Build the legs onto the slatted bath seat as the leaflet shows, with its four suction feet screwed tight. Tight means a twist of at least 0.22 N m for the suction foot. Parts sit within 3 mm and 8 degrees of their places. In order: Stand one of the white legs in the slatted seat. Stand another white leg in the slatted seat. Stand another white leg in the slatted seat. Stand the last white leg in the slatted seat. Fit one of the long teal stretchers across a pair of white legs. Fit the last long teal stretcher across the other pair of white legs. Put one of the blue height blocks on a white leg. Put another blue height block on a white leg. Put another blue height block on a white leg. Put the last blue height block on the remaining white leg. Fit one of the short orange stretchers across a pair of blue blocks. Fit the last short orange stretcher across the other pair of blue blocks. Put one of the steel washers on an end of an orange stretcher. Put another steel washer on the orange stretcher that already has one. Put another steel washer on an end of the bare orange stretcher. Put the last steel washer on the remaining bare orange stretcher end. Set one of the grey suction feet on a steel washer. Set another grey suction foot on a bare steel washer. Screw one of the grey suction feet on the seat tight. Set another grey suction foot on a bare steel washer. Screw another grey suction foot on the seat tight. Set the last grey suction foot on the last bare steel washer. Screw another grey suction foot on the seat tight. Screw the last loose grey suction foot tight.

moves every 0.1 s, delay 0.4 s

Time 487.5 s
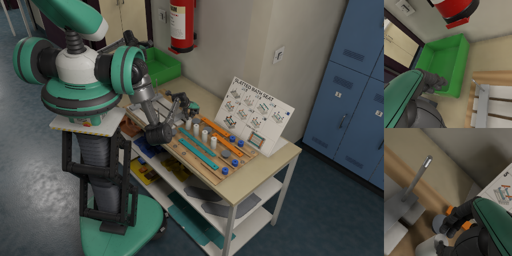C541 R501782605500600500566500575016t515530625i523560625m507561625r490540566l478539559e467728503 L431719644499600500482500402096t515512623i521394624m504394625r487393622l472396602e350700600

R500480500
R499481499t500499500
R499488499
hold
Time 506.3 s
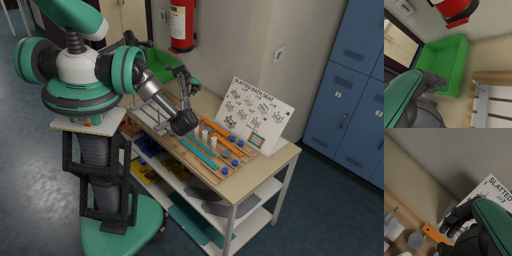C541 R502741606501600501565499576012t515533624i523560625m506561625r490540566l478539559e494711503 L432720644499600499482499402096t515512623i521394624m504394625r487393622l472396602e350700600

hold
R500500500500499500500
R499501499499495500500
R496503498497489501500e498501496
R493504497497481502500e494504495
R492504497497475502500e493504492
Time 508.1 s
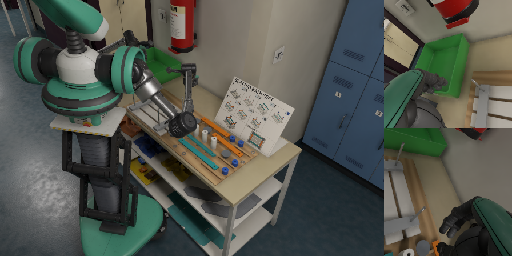C541 R497737604500600500510500600012t515533624i523560625m506561625r490540566l478539559e493711498 L432719644499600499482499402096t515512623i521394624m504394625r487393622l472396602e350700600

R521534475500516500500
R524538473500518500500
R524539472500518500500
R524539472500517499500
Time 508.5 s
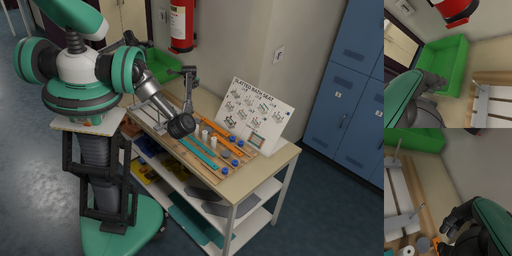C541 R500741601500600500516500599012t515533624i523560625m506561625r490540566l478539559e489712494 L432720644499600499482499402096t515512623i521394624m504394625r487393622l472396602e350700600

R524540472500517499500
R524539473500517499500
R523537474500517500500
R519530479500514500500
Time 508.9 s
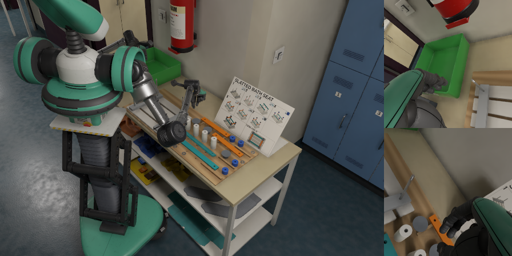C541 R509757590499600500540500592012t515533624i523560625m506561625r490540566l478539559e477715485 L432719644499600499482499402096t515512623i521394624m504394625r487393622l472396602e350700600

R514522485500510499500
R507511492500505499500
hold
hold
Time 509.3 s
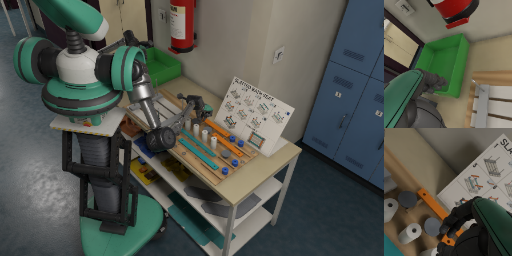C541 R519772579499600501560500580012t515533624i523560625m506561625r490540566l478539559e468718482 L432719644499600499482499402096t515512623i521394624m504394625r487393622l472396602e350700600

R500499500
R500501500
R501509500499501499500
R501517501
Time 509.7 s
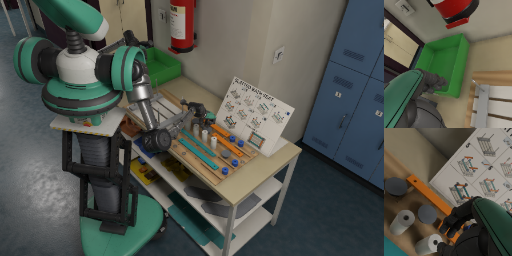C541 R522776576500600501565499576012t515533624i523560625m506561625r490540566l478539559e466719482 L432719644499600499482499402096t515512623i521394624m504394625r487393622l472396602e350700600

R501518501
R500513500
R500507499
R500503500
R503502503
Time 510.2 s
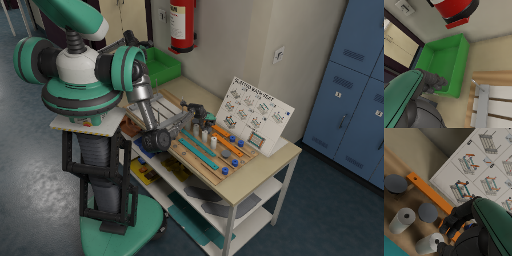C541 R522781576501600500566500575012t515533624i523560625m506561625r490540566l478539559e466721484 L432719644499600500482499402096t515512623i521394624m504394625r487393622l472396602e350700600

R507502506t500503500m500499500
R510501508t501507498i500498499m500498499r500500497l501501498
R510502508t500501500i500500501m500500501r501500500l501500500
R507504506t501502500i500501501m500501501r500500501
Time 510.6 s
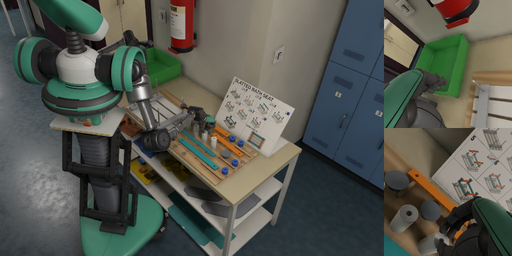C541 R523783576501600500566499575012t515533624i523560625m506560625r490540566l478539559e466721485 L432719644499600500482499402096t515512623i521394624m504394625r487393622l472396602e350700600

R503503502
R500497499
R499489499
R499481500
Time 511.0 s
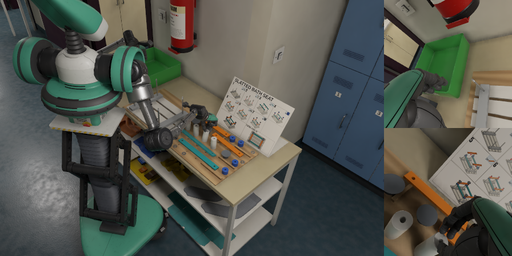C541 R526782579501600500566499575012t514533624i523560625m506560625r490540565l479539559e469721488 L431719644499600500482500402096t515512623i521394624m504394625r487393622l472396602e350700600

R499479499
R499486498t500499500
hold
hold
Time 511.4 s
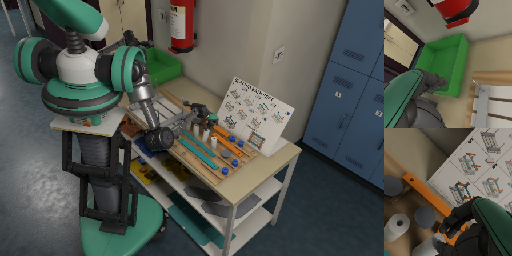C541 R526780579501600500566500575012t515534624i523561626m506560626r490540566l479539559e469721487 L432720644499600499482499402096t515512623i521394624m504394625r487393622l472396602e350700600

hold
hold
hold
Re490508506
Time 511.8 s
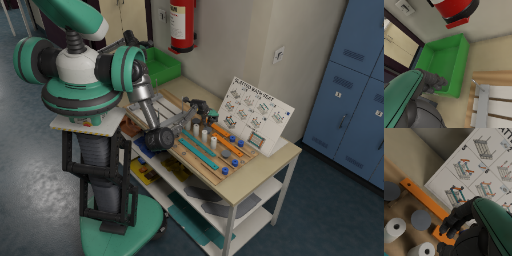C541 R526775579501600500566500575013t515533624i523561626m506560626r490540566l479539559e469720486 L432719644499600500482499402096t515512623i521394624m504394625r487393622l472396602e350700600

Re479515513
R499500501e473518517
Re473516519
R499500501e480511515
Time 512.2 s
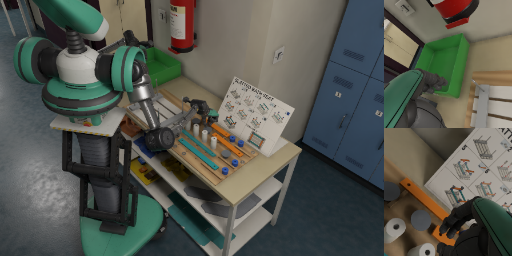C541 R526775579501600500566500575013t515533624i523561626m506560626r490540566l479539559e469720486 L432719644499600499482499402096t515512623i521394624m504394625r487393622l472396602e350700600

Re491505508
hold
R500500499
hold
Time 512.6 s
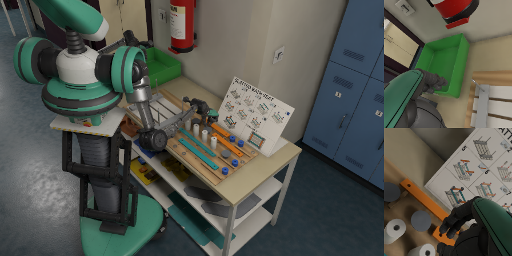C541 R526775579501600500566499575013t515533624i523561626m506560626r490540566l479539559e458727494 L432719644499600499482499402096t515512623i521394624m504394625r487393622l472396602e350700600

hold
R500494500e505497497
R500485500e508495494
R500473500
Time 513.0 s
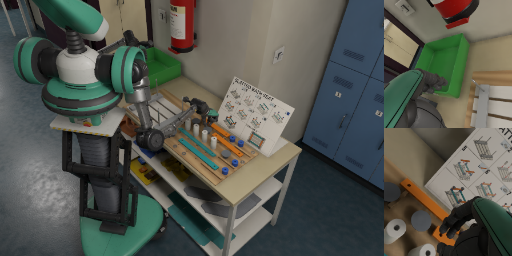C541 R526775579501600500566499575013t515533624i523561626m506560626r490540566l479539559e458728494 L432719644499600500482499402096t515512623i521394624m504394625r487393622l472396602e350700600

R500462500
R500454500
R500450500
R501451501
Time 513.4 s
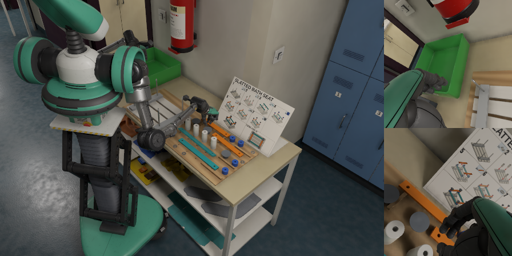C541 R526769579501600500566499575013t515533624i523561626m506560626r490540566l479539559e460726492 L432719644499600499482499402096t515512623i521394624m504394625r487393622l472396602e350700600

R501452501
R500458500
R500468500
R500481500
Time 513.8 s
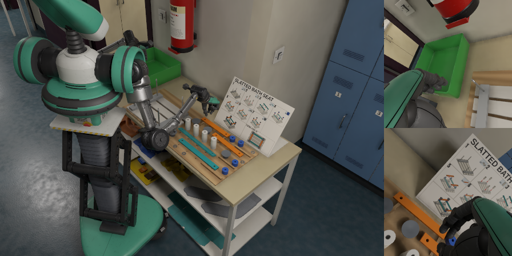C541 R526750579501600500566499575013t515533624i523561626m506560626r490540566l479539559e465725492 L432719644499600499482499402096t515512623i521394624m504394625r487393622l472396602e350700600

R500491500
hold
hold
hold
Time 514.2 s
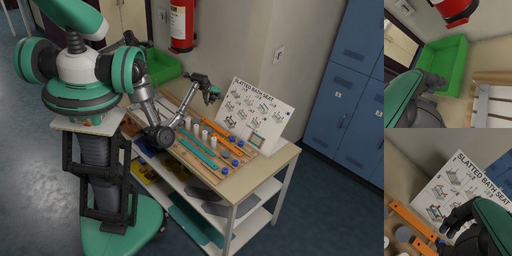C541 R526737579501600500566499575013t515533624i523561626m506560626r490540566l479539559e470724494 L432719644499600499482499402096t515512623i521394624m504394625r487393622l472396602e350700600

hold
R499500501
R495499508501496500500e506498500
R486496523501488499500e515494501
R473495539502479499500e526488504
R459495548502472499500e534483506
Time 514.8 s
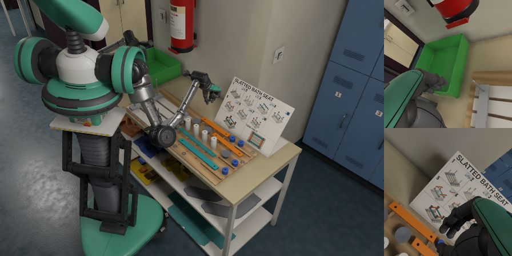C541 R526736579501600500566500575013t515533624i523561626m506560626r490540566l479539559e471724495 L432719644499600499482499402096t515512623i521394624m504394625r487393622l472396602e350700600

R450500546501469500500e537479507
R448505536499470501500e535478508
R456507523498476502500e528480507
R470506512499484502500e518486504
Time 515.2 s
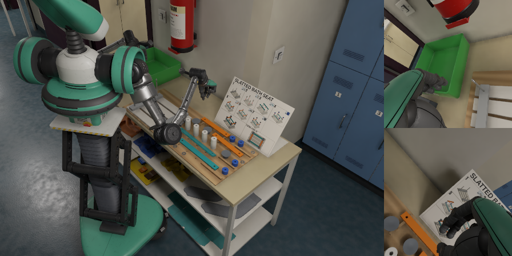C541 R516734593502600502544497590013t515533624i523561626m506560626r490540566l479539559e480719496 L432719644499600500482499402096t515512623i521394624m504394625r487393622l472396602e350700600

R485503504500492502500e508493501
R495501501
R500500500
hold
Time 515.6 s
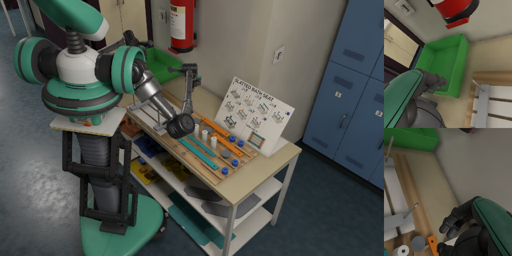C541 R498737604501600500512500599013t515533624i523561626m506560626r490540566l479539559e492711499 L432720644499600500482499402096t515512623i521394624m504394625r487393622l472396602e350700600

hold
R504506496500503500500
R509513490500506500500
R515524482500511500500
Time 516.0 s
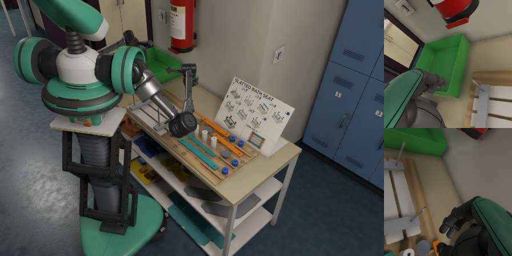C541 R497737604500600500509500600013t515533624i523561626m506560626r490540566l479539559e493711499 L432719644499600500482499402096t515512623i521394624m504394625r487393622l472396602e350700600

R520532476500515499500
R524537472500517499500
R524539472500517499500
R524539472500518500500
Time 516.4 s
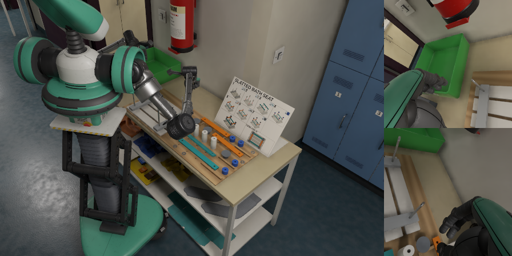C541 R501742600499600500517500598013t515533624i523561626m506560626r490540566l479539559e489712495 L432720644499600499482499402096t515512623i521394624m504394625r487393622l472396602e350700600

R524539472500518499500
R525538472500518499500
R524537473500517499500
R519532477500514499500
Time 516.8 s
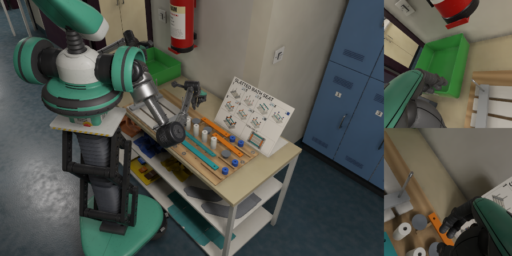C541 R510758589500600500541500591013t515533624i523561626m506560626r490540566l479539559e478716486 L432719644499600499482499402096t515512623i521394624m504394625r487393622l472396602e350700600

R514524483500511499500
R508513491
R504505497500503500500
hold
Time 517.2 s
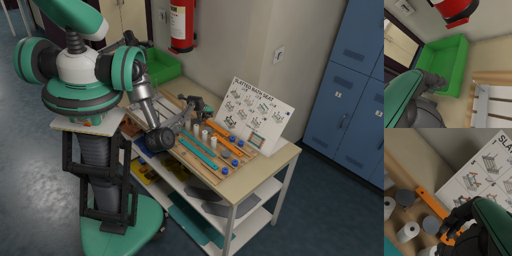C541 R520773578500600500561500579013t515533624i523561626m506560626r490540566l479539559e468719483 L432719644499600499482499402096t515512623i521394624m504394625r487393622l472396602e350700600

hold
R499508500
R499517500500499500500
R499519499
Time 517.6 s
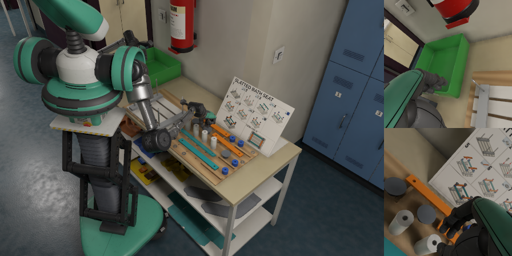C541 R522776576500600501566499575013t515533624i523561626m506560626r490540566l479539559e466719483 L432719644499600499482499402096t515512623i521394624m504394625r487393622l472396602e350700600

R499514500
R500507500
hold
R503502503
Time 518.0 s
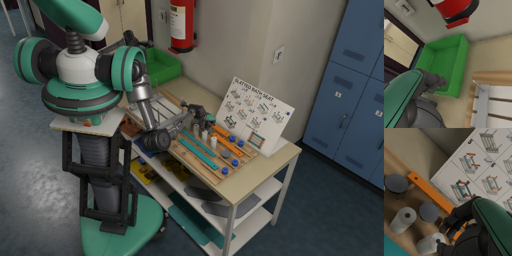C541 R522781576500600501565499576013t515533624i523561626m506560626r490540566l479539559e466720484 L432719644499600500482499402096t515512623i521394624m504394625r487393622l472396602e350700600

R507501506m500502501
R510501508
R510502508
R507503506t500503500
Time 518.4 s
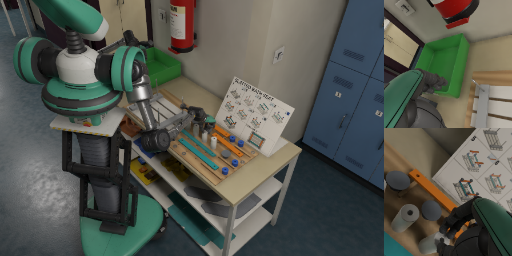C541 R522783576501600501565499576012t515533624i523561626m506559624r490540566l479539559e466721485 L432719644499600500482499402096t515512623i521394624m504394625r487393622l472396602e350700600

R503503502
R500497500t501506499
R500489499
R499481500
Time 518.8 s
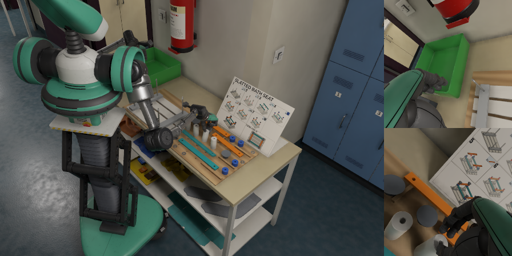C541 R525782579500600501565499576016t514530625i523561626m506561626r490540566l479539559e468721487 L431719644499600500482500402096t515512623i521394624m504394625r487393622l472396602e350700600

R499479499t501500500
R498486499t500498501
hold
R500499500t500499500
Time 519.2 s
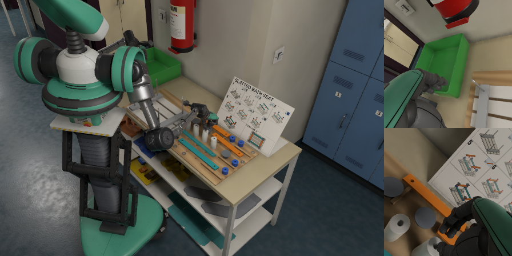C541 R526778579500600501565499576011t515535624i523561626m506561626r490540566l479539559e469721486 L432720644499600499482499402096t515512623i521394624m504394625r487393622l472396602e350700600

hold
hold
hold
hold
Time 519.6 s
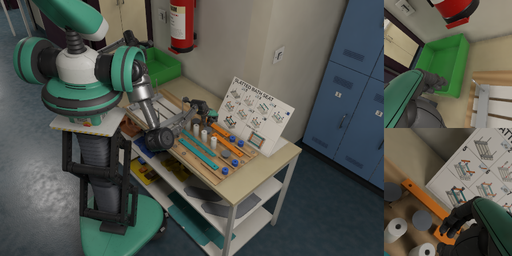C541 R525775579500600501565499576013t515533625i523561626m506561626r490540566l479539559e469720486 L432719644499600500482499402096t515512623i521394624m504394625r487393622l472396602e350700600

R500499500
Re494504503
Re484511509
Re476516514
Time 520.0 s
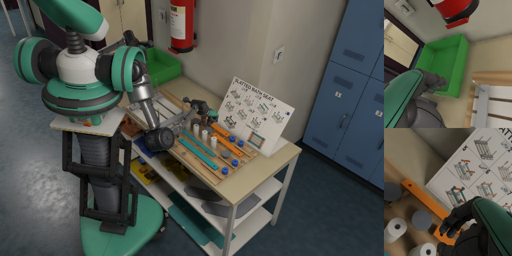C541 R525775579500600501565499576013t515533624i523561626m506561626r490540566l479539559e469720486 L432719644499600500482499402096t515512623i521394624m504394625r487393622l472396602e350700600

R499500500e473517518
Re476514517
R499500500
hold
R500500500
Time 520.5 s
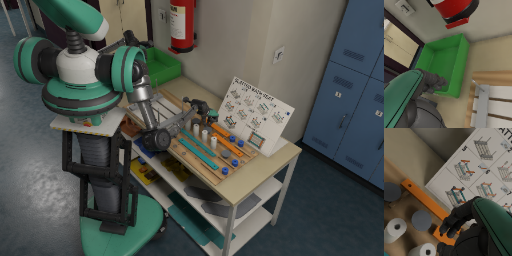C541 R526774579500600501565499576013t515533624i523561626m506561626r490540566l479539559e464724489 L432719644499600500482499402096t515512623i521394624m504394625r487393622l472396602e350700600

hold
hold
R500490500e505497496
R500480500e508496495
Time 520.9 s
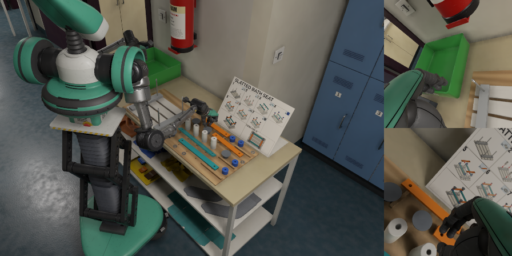C541 R525775579500600501565499576013t515533624i523561626m506561626r490540566l479539559e458727493 L432719644499600499482499402096t515512623i521394624m504394625r487393622l472396602e350700600

R501467500
R500458500
R500452500
R500451500
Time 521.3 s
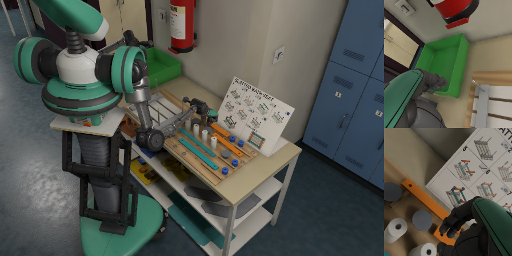C541 R525772579501600501565499576013t515533624i523561626m506561626r490540566l479539559e460726492 L432719644499600499482499402096t515512623i521394624m504394625r487393622l472396602e350700600

R500451501
R500453501
R501462500
R501473500
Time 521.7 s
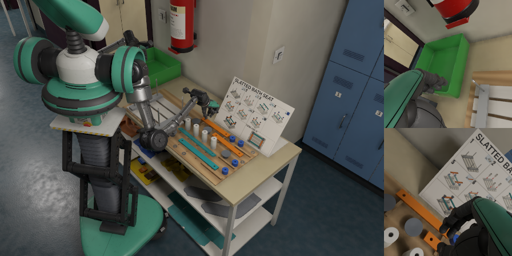C541 R525758579501600501565499576013t515533624i523561626m506561626r490540566l479539559e463725491 L432719644499600499482499402096t515512623i521394624m504394625r487393622l472396602e350700600

R500486500
hold
R500499500
hold
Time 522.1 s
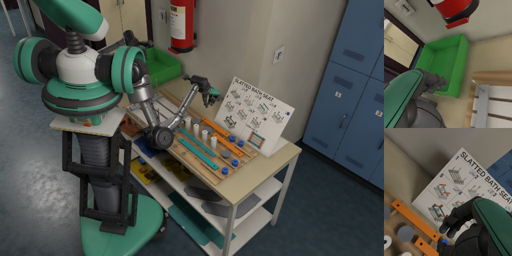C541 R525739579501600501565499576013t515533624i523561626m506561626r490540566l479539559e469724493 L432719644499600499482499402096t515512623i521394624m504394625r487393622l472396602e350700600

R500499501
R496498507500497500500
R487496521501489499500e513494501
R474495538502480498500e525488503
R460496548502472499500e534483505
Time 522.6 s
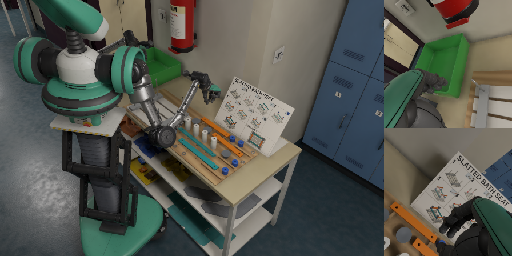C541 R525736579500600500565499576013t515533624i523561626m506561626r490540566l479539559e471723494 L432719644499600499482499402096t515512623i521394624m504394625r487393622l472396602e350700600

R451500547501469500500e537480508
R449504537499470501500e536478508
R456507525498476501500e529480507
R469507513499484501500e519486505
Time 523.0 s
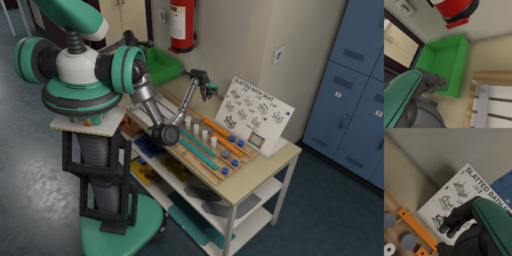C541 R518734590502600502550497587013t515533624i523561626m506561626r490540566l479539559e480719496 L432719644499600500482499402096t515512623i521394624m504394625r487393622l472396602e350700600

R484504505500492501500e508493501
hold
hold
R501500500500500501500
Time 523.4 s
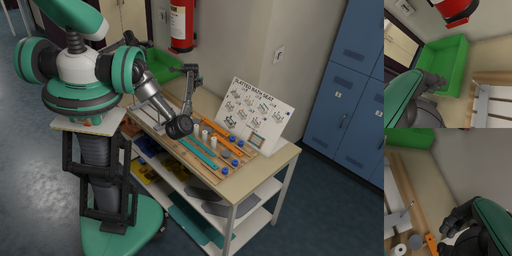C541 R501736603501600500517500599013t515533624i523561626m506561626r490540566l479539559e491713498 L432720644499600499482499402096t515512623i521394624m504394625r487393622l472396602e350700600

hold
R504505496500502500500
R508512490500506500500
R514523483500510500500
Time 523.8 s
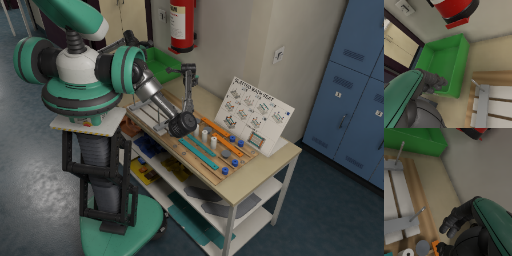C541 R497737604501600500510500600013t515533624i523561626m506561626r490540566l479539559e493711499 L432719644499600500482499402096t515512623i521394624m504394625r487393622l472396602e350700600

R519531477500514500500
R523537473500517500500
R524539472500518500500
R525539472500518499500
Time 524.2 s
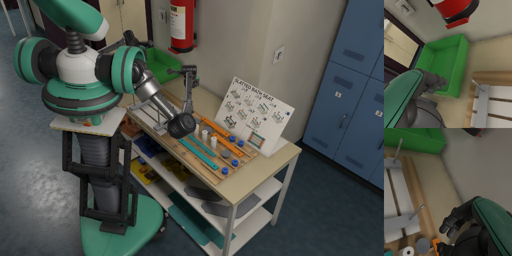C541 R499739602500600500513500599013t515533624i523561626m506561626r490540566l479539559e491712497 L432720644499600499482499402096t515512623i521394624m504394625r487393622l472396602e350700600

R525539472500517499500
R524538472500517499500
R524538472500517500500
R520533476500515500500
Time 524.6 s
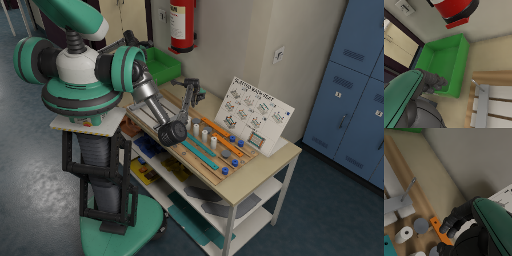C541 R508753592499600500535500594013t515533624i523561626m506561626r490540566l479539559e481715488 L432719644499600499482499402096t515512623i521394624m504394625r487393622l472396602e350700600

R515525482500512500500
R509514490500507499500
hold
hold
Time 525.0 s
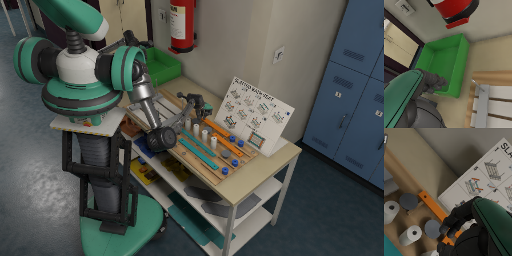C541 R519771579499600501559500581013t515533624i523561626m506561626r490540566l479539559e469718483 L432719644499600499482499402096t515512623i521394624m504394625r487393622l472396602e350700600

hold
R499509501
R499517501499500499500
R499519500
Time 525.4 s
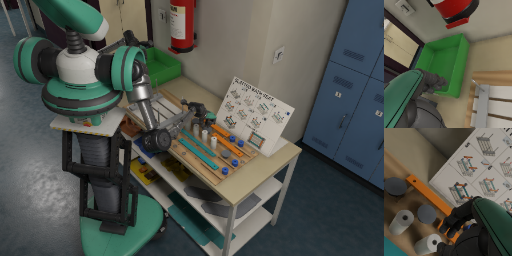C541 R522776576500600501565500576013t515533624i523561626m506561626r490540566l479539559e466719483 L432719644499600499482499402096t515512623i521394624m504394625r487393622l472396602e350700600

R500514500
R500508500
hold
R503502502
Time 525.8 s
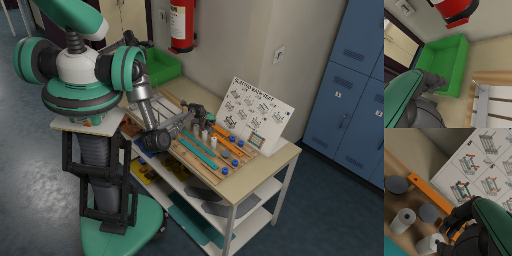C541 R522780576500600500565500576013t515533624i523561626m506561626r490540566l479539559e466720484 L432719644499600500482499402096t515512623i521394624m504394625r487393622l472396602e350700600

R507502506
R510502508
R510502509
hold
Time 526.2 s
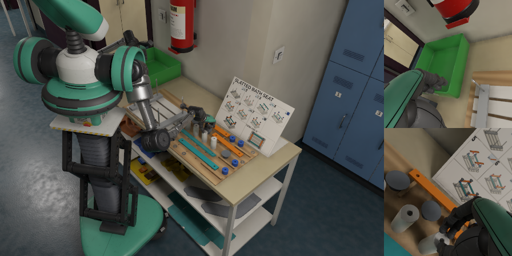C541 R522783576501600500565499576012t515533624i523561626m506560625r490540566l479539559e465721485 L432719644499600500482499402096t515512623i521394624m504394625r487393622l472396602e350700600

R503504502t501505500
R500497500t501506499
R500489499
R500481500t501504499
